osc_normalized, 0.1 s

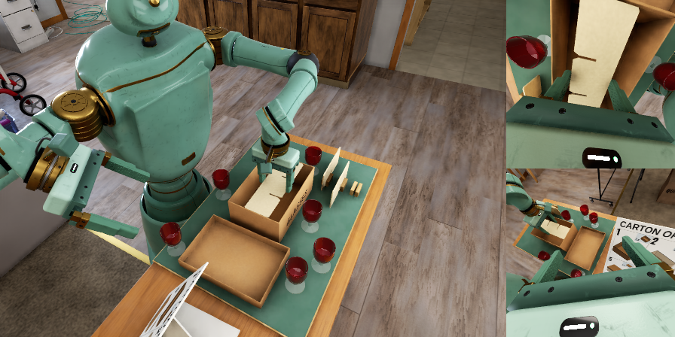R 478 -333 342, 54 53 -65, 70 -71 0, 110. L 509 19 111, 1 1 -100, -99 -16 -1, 69. Base. Camera 868 -468 759, -48 53 -70, 77 64 -4

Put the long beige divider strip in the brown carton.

[0.000, 0.000, 0.000, 0.000, 0.000, 0.000, -1.00, 0.002, 0.000, 0.058, 0.001, -0.022, -0.013, -0.13, 0.000, 0.000, 0.000]
